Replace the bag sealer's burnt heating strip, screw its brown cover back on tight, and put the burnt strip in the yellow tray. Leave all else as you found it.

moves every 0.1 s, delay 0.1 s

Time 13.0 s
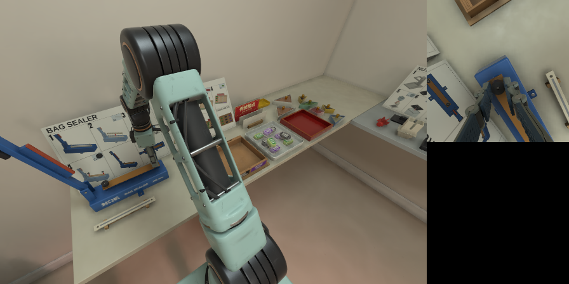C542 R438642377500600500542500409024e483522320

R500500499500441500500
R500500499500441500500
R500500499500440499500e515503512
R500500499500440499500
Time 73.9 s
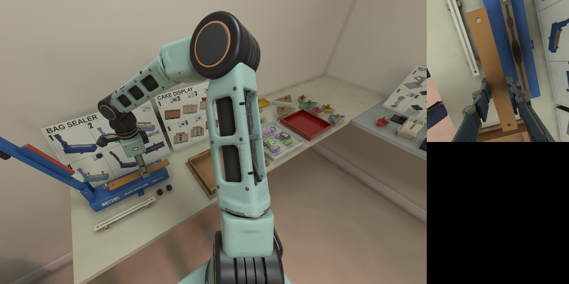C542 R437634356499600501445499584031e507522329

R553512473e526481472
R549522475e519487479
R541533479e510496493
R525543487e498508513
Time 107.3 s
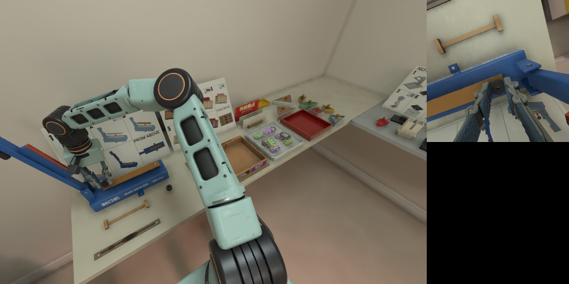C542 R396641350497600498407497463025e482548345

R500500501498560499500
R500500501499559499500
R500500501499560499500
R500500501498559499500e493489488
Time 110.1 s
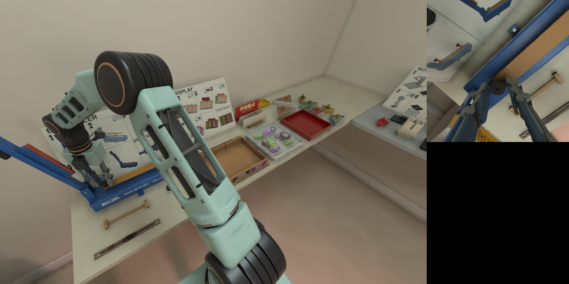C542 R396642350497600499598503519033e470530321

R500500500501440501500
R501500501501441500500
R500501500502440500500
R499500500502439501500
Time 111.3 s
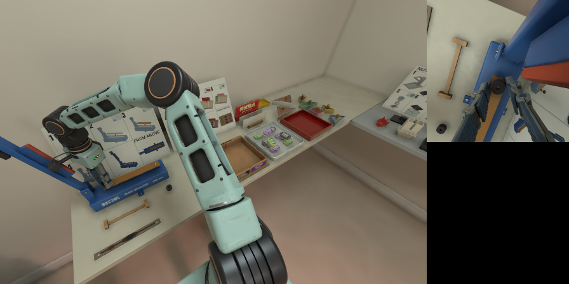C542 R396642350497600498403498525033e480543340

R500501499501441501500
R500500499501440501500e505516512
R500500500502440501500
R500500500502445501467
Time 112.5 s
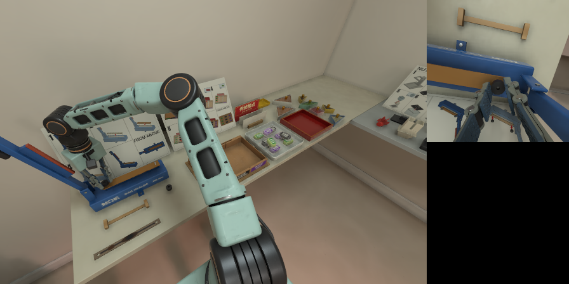C542 R396641350497600498446497416025e484552348

R500501501498558499500e497488492
R500501501498560500500
R500501501498559500500
R500501501498560499500
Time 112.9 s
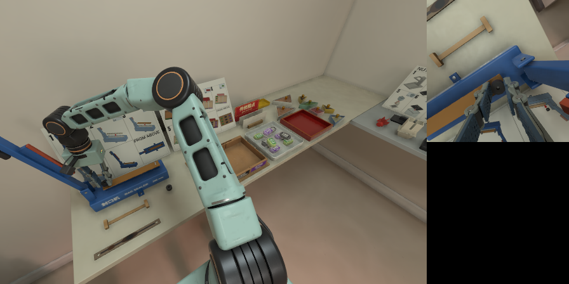C542 R396642350497600498401497485025e482547344

R500501501498560499500e495488489
R500501501499561499500
R500501501499560499500
R500501501498560499500
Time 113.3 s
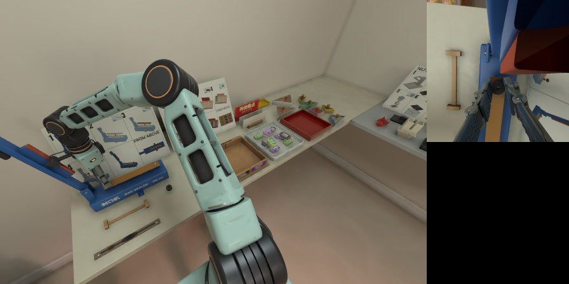C542 R396642350497600499435499576025e479540337

R500501501498559499500e492491487
R500500501498560498500
R500500501498560498500
R500500501498561499500
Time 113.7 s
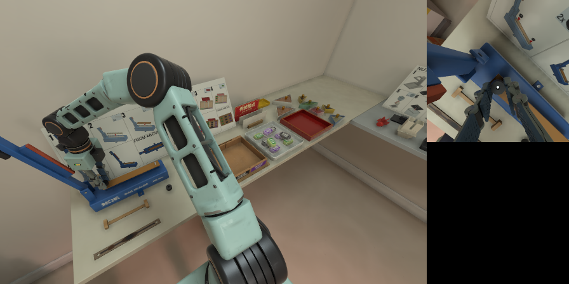C542 R396642350498600499518502598025e475535331

R500500501498560500500
R500500501497559500500e493494489
R500500501497561500500
R500500501498560500500
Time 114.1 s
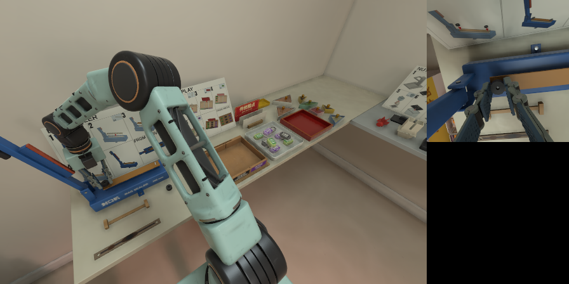C542 R396642350498600499582503557025e473532326

R500500501498560500500
R500500501498555500500e494497489
R500500501499535500500
R500500501500512500500
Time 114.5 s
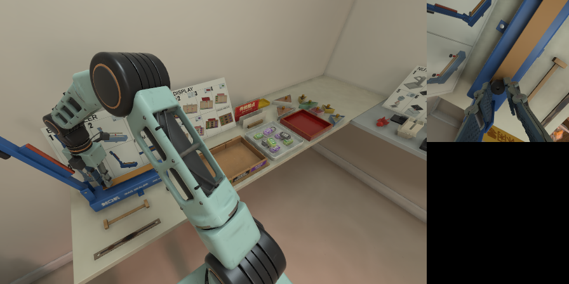C542 R396642350497600498597502477025e469530320

hold
hold
R500500501500500500510
R500500501500500500508
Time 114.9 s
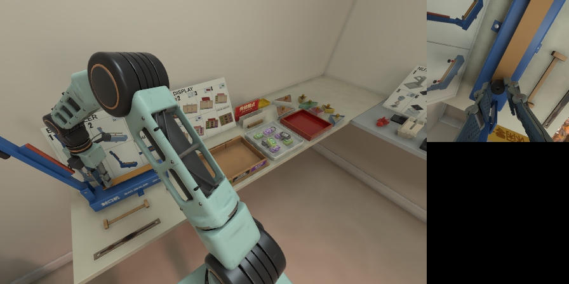C542 R396642350497600498596502473025e469530319

hold
hold
R500500499500495500500
R500500499501475500500
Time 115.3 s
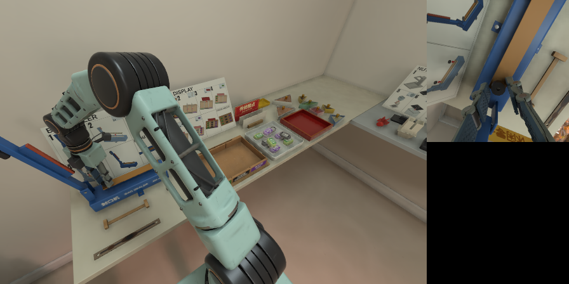C542 R396641350497600498596502473033e469530320

R500500500502453500500
R500500500502442501500
R500500500501440501500
R500500500501440500500e510508518
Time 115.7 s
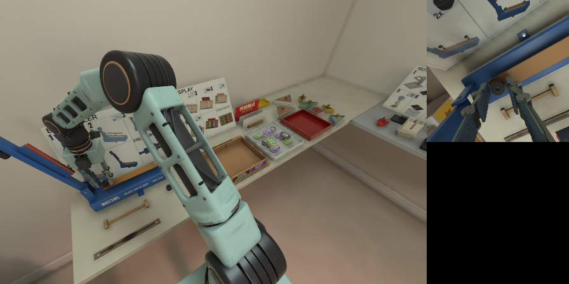C542 R396641350497600498591503541033e471531323

R500500500502440501500
R500501500502440501500
R500500500502440501500
R500500500502440500500
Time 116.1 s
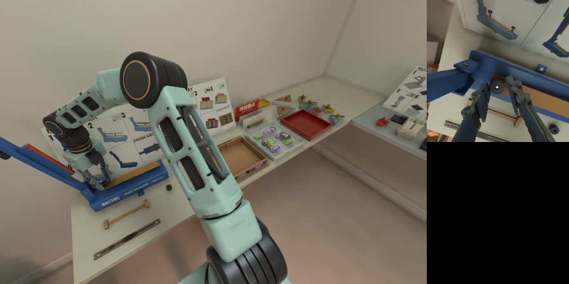C542 R396642350497600498525502597033e475534330

R500500500502439500500e509512516
R500501499501441501500
R500501500501441501500
R500500500502441501500
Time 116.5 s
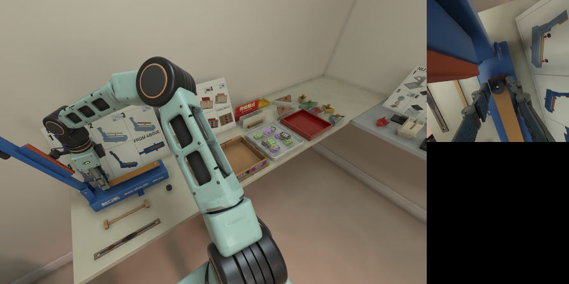C542 R396642350497600498440500580033e478539336

R500500500502440501500
R500500500502440500500e506515514
R500500500502440501500
R500501500502440501500
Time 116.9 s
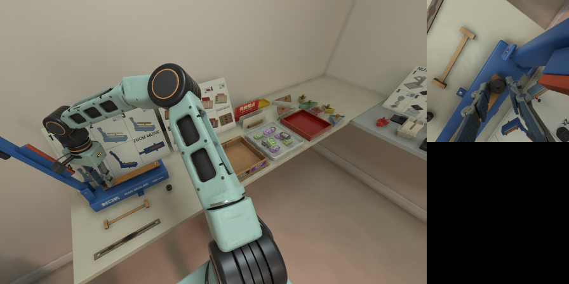C542 R396642350498600498400498503033e481545342

R501500500502440501500
R500500499502441500500e504516511
R500500500502445500467
R499501500501465500500
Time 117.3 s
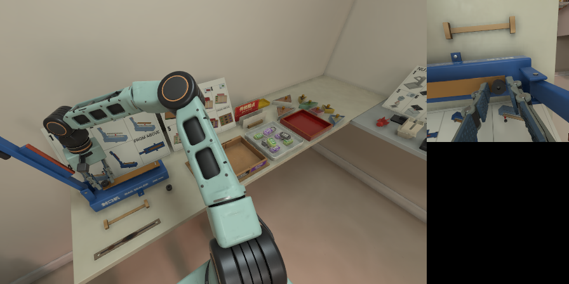C542 R396642350498600499435497424033e483551347

R500500500500487500500
hold
hold
hold
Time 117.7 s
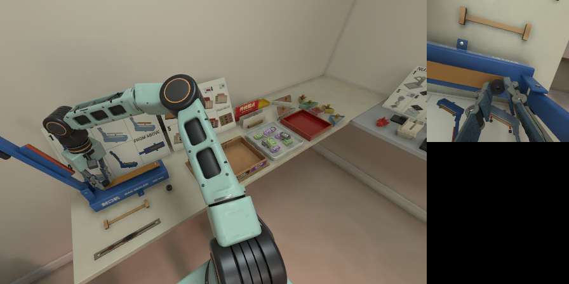C542 R396642350498600499452498412024e484553348

R501500500500505500500
R501500500499525500500
R501500500498547500500
R500500500498558499500e496488491
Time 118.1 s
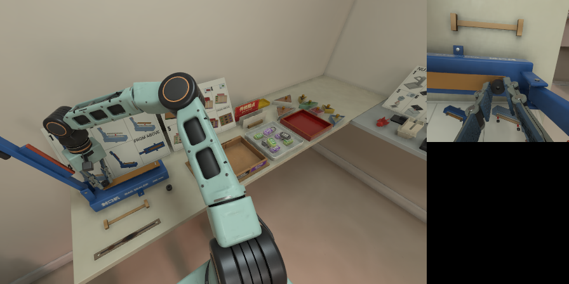C542 R396642350497600499432497427023e484551347

R500500500497561499500
R500500500497560500500
R500500500498559500500
R500500500498560499500e495488489
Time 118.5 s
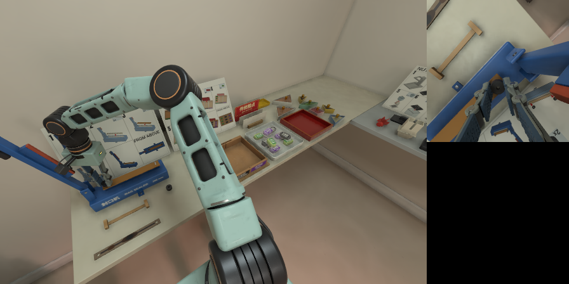C542 R396642350497600498400497508023e481546343

R500500500498559499500
R500500501498561499500
R500500501498560499500
R500500501498560499500e492491487
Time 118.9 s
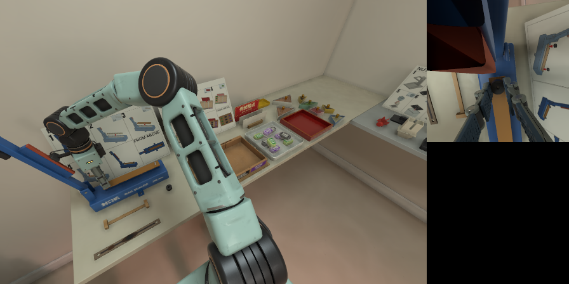C542 R396642350497600498443499582023e479540337

R500500501498560498500
R500500501497561499500
R500500501497561499500
R500500501498559499500
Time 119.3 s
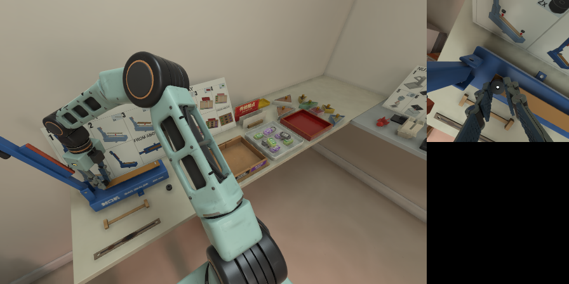C542 R396642350497600499530502595023e476535331

R500500501498560499500e492495489
R500500501498560499500
R500500501497559500500
R500500501498560500500
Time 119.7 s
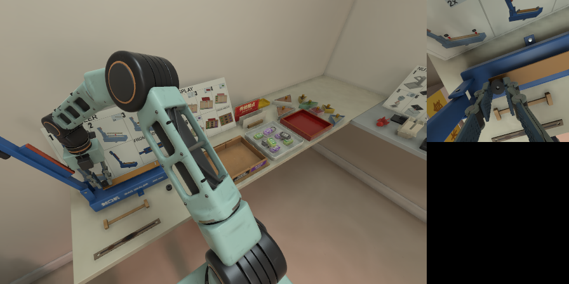C542 R396642350498600499593502537023e472532325

R500500502498555500500
R500500502499534500500
R500500501500512500500
hold
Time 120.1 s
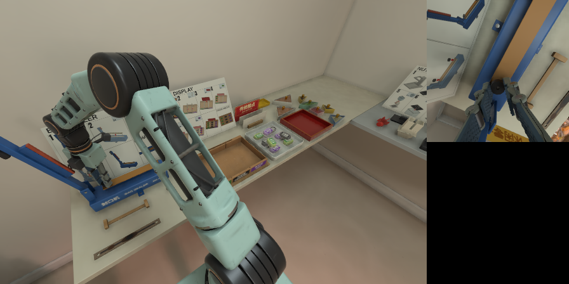C542 R396642350497600498596502474023e469530320

R500500501500500500500
R500500502500500500510
hold
hold
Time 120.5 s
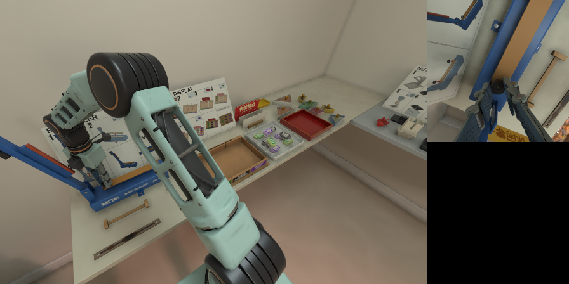C542 R396642350497600498596502472026e469530319

hold
R500500499500495500500
R500500499501474500500
R500500499502453500500
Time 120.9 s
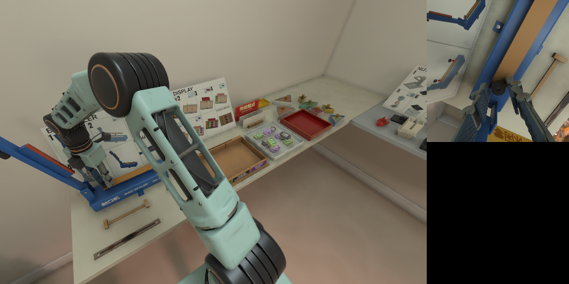C542 R396642350497600498599502489033e469530320

R500500500502443501500e510505516
R500500500501440501500
R501500501501441501500
R500501500502439501500
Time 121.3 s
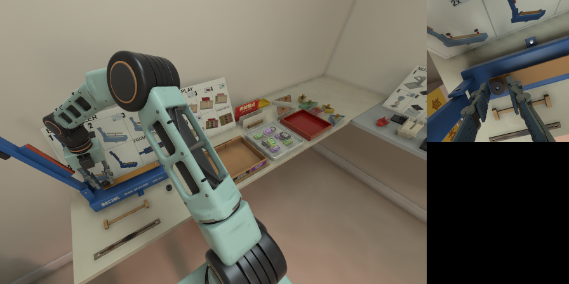C542 R396642350497600498580503560033e472532325

R500501499502440500500
R500500499502441500500e508511516
R500500500502441501500
R500500501502441501500
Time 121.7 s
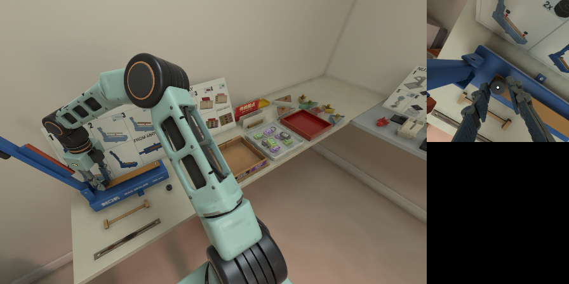C542 R396642350498600499503502600033e476536332

R500500500502440501500
R500500499501440500500
R500500500501440500500e507514515
R500500500502440501500
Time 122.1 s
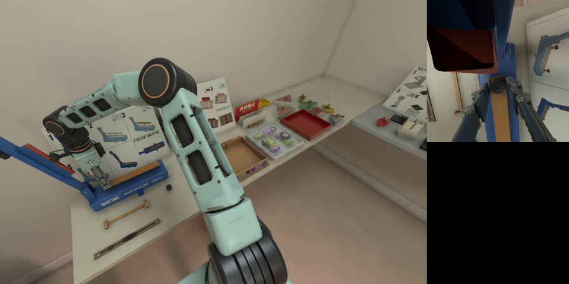C542 R396642350498600498423499564033e479540337

R500501500502441501500
R500500499502440501500e506515513
R500500500502441501500
R501500501502441501500
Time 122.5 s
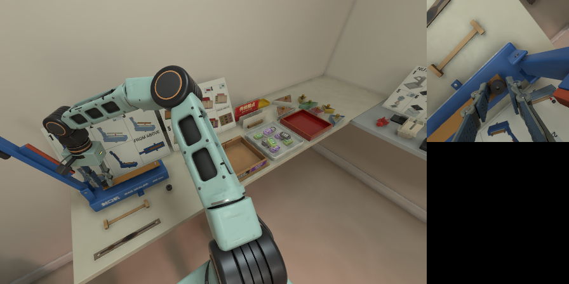C542 R396642350497600499405497470033e483548344

R500500499502440500500e504516511
R500501499502444500467
R500501500501466500500
R500500500500487500500
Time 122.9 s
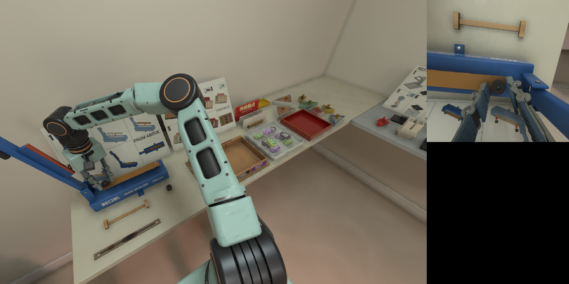C542 R396642350497600499448498415030e484552348

hold
hold
hold
R500500500500505500500
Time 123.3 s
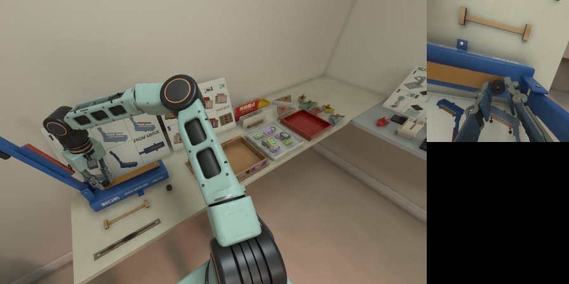C542 R396642350498600498452497412025e484553348

R500500500499525500500
R500500501498547500500
R500500501498557500500e497488492
R500500501498559499500
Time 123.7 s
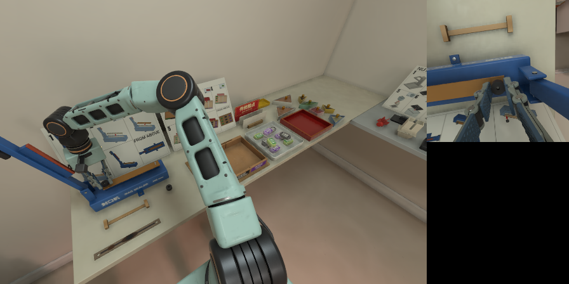C542 R396642350497600499412497453025e483549346

R500500501498560499500
R500500501498561499500
R500500501499560499500e495487489
R500500501499559499500
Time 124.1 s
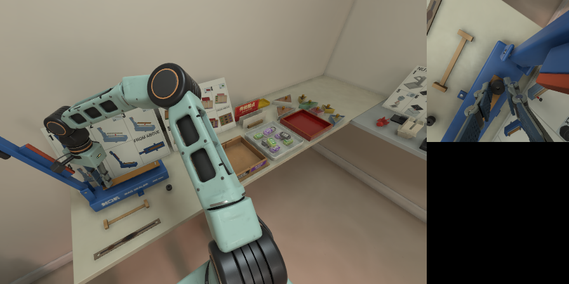C542 R396642350497600498404498529025e481544342

R500500501498561499500
R500500501498560499500
R500500501498560498500
R500500501498560498500e492492487
